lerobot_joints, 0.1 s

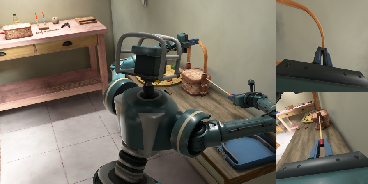R joints 106 46 -118 94 1 24 -88, 566 -72 126, 35 88 -33, 93 -37 0, 16. L joints 89 55 -69 84 -116 21 -68, 696 276 327, 93 -36 0, 0 0 100, 8. Torso joints 248. Base. Camera -693 -760 876, 58 67 -46, 74 -67 -4
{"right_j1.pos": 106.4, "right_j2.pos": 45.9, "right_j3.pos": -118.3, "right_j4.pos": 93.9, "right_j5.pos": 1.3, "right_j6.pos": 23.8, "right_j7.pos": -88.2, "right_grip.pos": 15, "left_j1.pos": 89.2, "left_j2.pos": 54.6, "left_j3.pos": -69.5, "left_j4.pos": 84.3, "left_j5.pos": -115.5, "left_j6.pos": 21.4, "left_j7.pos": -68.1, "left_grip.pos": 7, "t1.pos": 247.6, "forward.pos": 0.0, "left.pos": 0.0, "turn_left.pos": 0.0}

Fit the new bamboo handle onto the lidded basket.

{"right_j1.pos": 106.4, "right_j2.pos": 45.9, "right_j3.pos": -118.3, "right_j4.pos": 93.9, "right_j5.pos": 1.3, "right_j6.pos": 23.8, "right_j7.pos": -88.2, "right_grip.pos": 0, "left_j1.pos": 87.8, "left_j2.pos": 54.8, "left_j3.pos": -69.4, "left_j4.pos": 84.7, "left_j5.pos": -116.4, "left_j6.pos": 19.7, "left_j7.pos": -68.1, "left_grip.pos": 0, "t1.pos": 247.6, "forward.pos": -0.1, "left.pos": 0.2, "turn_left.pos": 0.0}
